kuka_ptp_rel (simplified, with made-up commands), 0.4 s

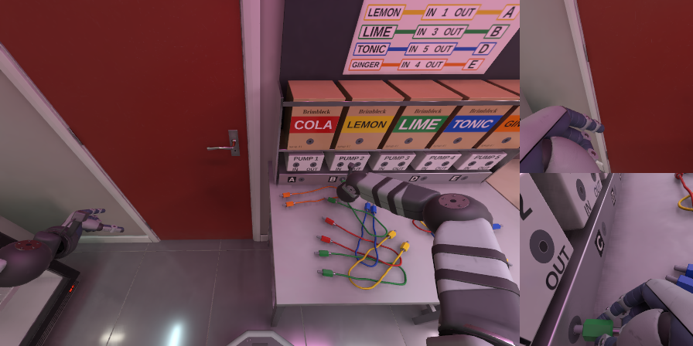R joints 92 36 56 71 44 35 72, 675 -359 42, 85 13 -51, -11 -91 -41, 0, tips 5 36 101, 13 56 105, 5 38 53, -9 36 48. L joints 138 112 66 139 75 30 -1, 406 406 193, 53 -37 -77, -58 -82 -1, 61, tips 13 11 103, 13 -89 104, 5 -37 63, -9 -34 56. Torso joints 812. Base. Head 0 45. Camera 132 0 648, 71 0 -71, 0 -100 0

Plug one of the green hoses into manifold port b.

R: PTP_REL {A1 -0.70, A2 -2.26, A3 0.41, A4 -3.40, A5 0.04, A6 -1.02, A7 -0.40}
R: SET_thumb({thumb_x -1.0, thumb_y -0.6, thumb_z 0.5})
L: PTP_REL {A1 -0.04, A2 -0.38, A3 -0.39, A4 -0.32, A5 -0.34, A6 0.16, A7 -0.01}
L: GRIP(61.0)
SET_base({forward -0.1, left 0.2, turn_left -0.04})
